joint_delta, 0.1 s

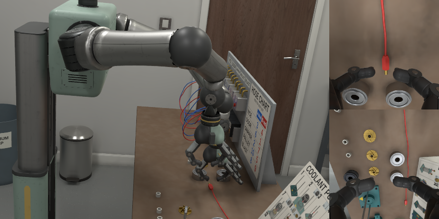R joints 108 40 -121 118 -67 0 162, 470 -206 203, 4 -2 -100, 100 5 4, 26, tips 0 -23 129, 23 103 129, 0 21 130, -23 100 131. L joints 78 3 -111 69 -65 -6 157, 540 0 38, 4 1 -100, -100 0 -4, 26, tips 0 23 129, 23 -102 130, 0 -21 130, -23 -102 129. Torso joints 887. Base. Camera 247 -1399 818, 6 94 -34, 100 -3 9

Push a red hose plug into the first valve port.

R500500500500500500500501t500499499i500500500m500500500r500503497 L481491502474504493520499t500500500i500498498m500500500r500500500 B500500500
